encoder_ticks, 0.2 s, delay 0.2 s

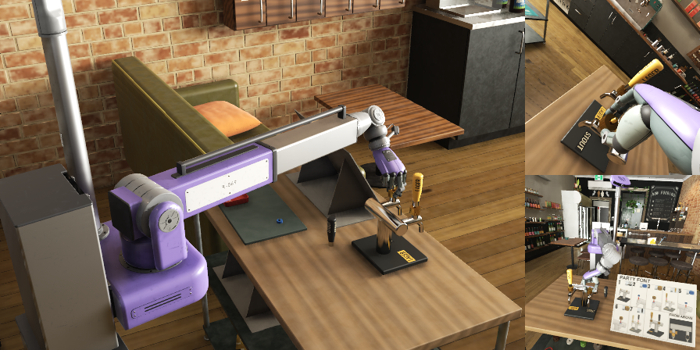R joints -8 89 302 -36 -97 102, 830 4 964, 0 0 -100, -9 -100 0, 24, tips 15 27 121, 24 65 123, 6 66 122, -9 31 77, -18 32 68. Torso joints 681. Base. Camera -367 -1189 1886, 47 76 -46, 84 -54 -4
1952,3059,302,1637,942,3205,24,15,27,121,24,65,123,6,66,122,-9,31,77,-18,32,68,681,0,0,2048

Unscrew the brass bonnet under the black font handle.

1972,3059,227,1670,1228,2806,8,17,47,115,22,54,120,6,58,119,-9,29,71,-16,31,62,681,0,0,2048
